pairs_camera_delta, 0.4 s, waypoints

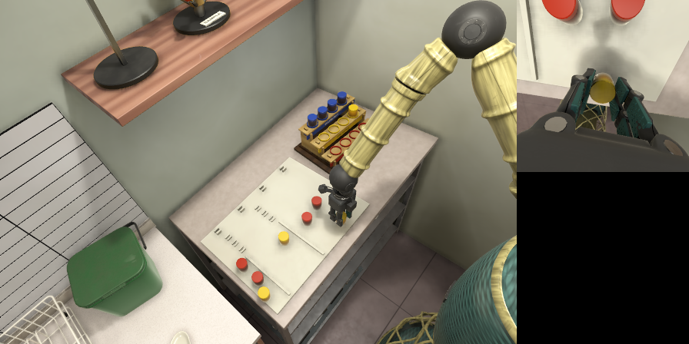R 299 157 1175, 16 61 78, 75 -59 30, 36. Base. Camera 1123, -16 -61 -77

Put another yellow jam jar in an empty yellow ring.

position x=+15 y=-151 z=+40 rotation rx=-0.1 ry=+0.1 rz=+0.1 grip=-4 | base forward=+0 left=+0 turn_left=+0.0
